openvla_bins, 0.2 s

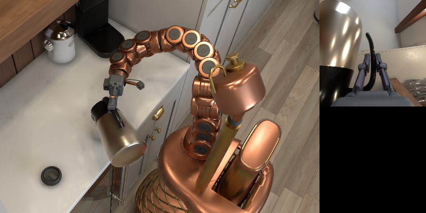R -174 5 1476, -9 78 -62, 7 -62 -78, 15. Camera 1566, 12 -56 -82

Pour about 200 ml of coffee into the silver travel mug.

132 136 128 139 124 132 1
